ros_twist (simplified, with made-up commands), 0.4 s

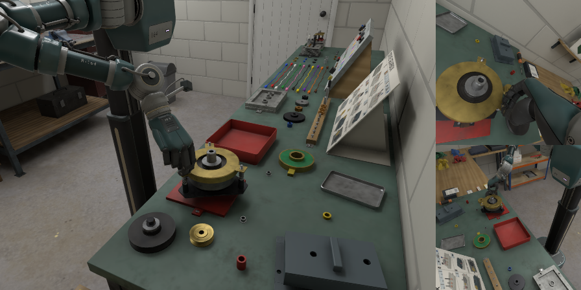R 376 -346 119, -1 0 -100, 90 -44 -1, 4, tips 17 38 124, 24 60 125, 6 55 125, -10 40 60, -21 40 55. Base. Camera 713 -848 534, -37 78 -51, 91 42 -2

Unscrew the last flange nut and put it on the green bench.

twist: {linear: {x: 0.001, y: 0.000, z: 0.001}, angular: {x: 0.00, y: -0.02, z: 1.27}}
gripper: {position: 0.000}
thumb: {thumb_x: 0.000, thumb_y: 0.000, thumb_z: 0.000}
index: {index_x: 0.000, index_y: 0.000, index_z: 0.000}
middle: {middle_x: 0.002, middle_y: 0.002, middle_z: 0.002}
ring: {ring_x: 0.000, ring_y: 0.002, ring_z: -0.007}
little: {little_x: -0.001, little_y: 0.001, little_z: -0.005}
cmd_vel: {linear: {x: 0.000, y: 0.000}, angular: {z: 0.000}}
